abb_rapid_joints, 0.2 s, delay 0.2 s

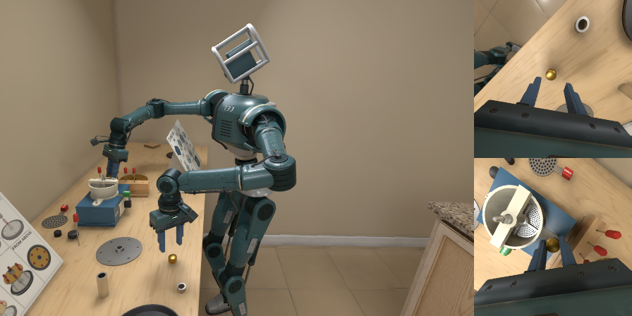R joints 85 24 -92 80 -102 73 -148, 568 -74 126, 23 11 -97, 44 -90 0, 25. L joints 71 69 -86 102 -99 79 139, 426 364 71, -1 -1 -100, 96 28 -1, 46. Torso joints 484. Base. Camera 583 1051 606, -44 -84 -33, -90 43 8
T_ROB_R: MoveAbsJ [85.0,23.9,-91.8,80.4,-101.6,72.8,-147.8], vmax, fine, tool0;
T_ROB_R: g_MoveTo 24.5;
T_ROB_L: MoveAbsJ [71.4,69.4,-85.5,102.3,-98.5,78.8,139.5], vmax, fine, tool0;
T_ROB_L: g_MoveTo 46.1;
Set_torso [484.1];
Set_base [0.0,0.0,0.0];

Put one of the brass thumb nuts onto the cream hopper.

T_ROB_R: MoveAbsJ [83.9,23.7,-92.3,80.0,-102.5,71.6,-147.8], vmax, fine, tool0;
T_ROB_R: g_MoveTo 0.2;
Set_base [0.2,0.0,0.0];
